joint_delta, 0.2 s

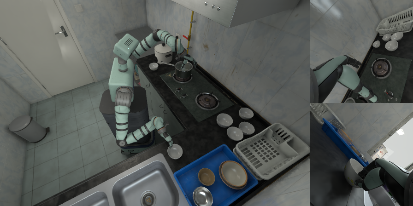R joints -8 36 -2 132 10 -117 112, 358 -465 49, 21 -42 -89, 40 -79 46, 0, tips 12 32 104, 17 41 105, 3 44 105. L joints 128 38 -79 82 119 -104 105, 530 -25 402, 0 0 -100, -100 0 0, 81, tips 13 10 103, 18 -89 104, 3 -90 105. Torso joints 225. Base. Camera 270 -892 1061, 0 64 -77, 100 -5 -5

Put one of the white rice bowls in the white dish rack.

R511491526525523474474500t503523489i499485493m501494497 L500500500501500500500500 B500500500
